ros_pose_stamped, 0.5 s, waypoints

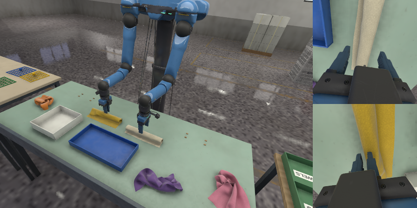R 488 -182 54, 1 0 -100, 100 0 1, 14. L 535 177 84, 0 0 -100, -100 1 0, 70. Base. Camera 1198 520 824, -75 -31 -58, -42 90 8
right_pose: {position: {x: 0.4877, y: -0.1820, z: 0.0539}, orientation: {x: 0.707, y: 0.707, z: 0.004, w: 0.001}}
right_gripper: {position: 0.0139}
left_pose: {position: {x: 0.5348, y: 0.1765, z: 0.0841}, orientation: {x: -0.705, y: 0.710, z: 0.001, w: 0.000}}
left_gripper: {position: 0.0698}
base: {forward: 0.0000, left: 0.0000, turn_left: 0.000}

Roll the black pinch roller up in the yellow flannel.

right_pose: {position: {x: 0.5126, y: -0.1829, z: 0.0528}, orientation: {x: 0.708, y: 0.707, z: 0.003, w: 0.000}}
left_pose: {position: {x: 0.5356, y: 0.1764, z: 0.0837}, orientation: {x: -0.705, y: 0.710, z: 0.001, w: 0.000}}
